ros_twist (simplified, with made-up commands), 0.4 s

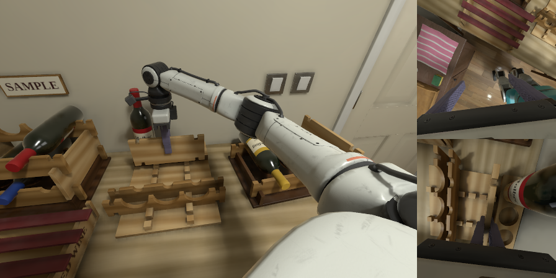R 607 -300 120, 0 0 -100, 82 -57 0, 12. L 320 300 359, 0 0 -100, 0 -100 0, 128. Base. Head -43 34. Camera 135 -60 508, 61 -56 -56, -68 -73 0

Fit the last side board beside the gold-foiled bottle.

right_twist: {linear: {x: -0.003, y: 0.001, z: 0.111}, angular: {x: 0.00, y: 0.00, z: 0.00}}
right_gripper: {position: 0.000}
left_twist: {linear: {x: 0.000, y: 0.000, z: 0.000}, angular: {x: 0.00, y: 0.00, z: 0.00}}
left_gripper: {position: 0.128}
cmd_vel: {linear: {x: 0.000, y: 0.000}, angular: {z: 0.000}}
head: {pan: 0.00, tilt: 0.00}
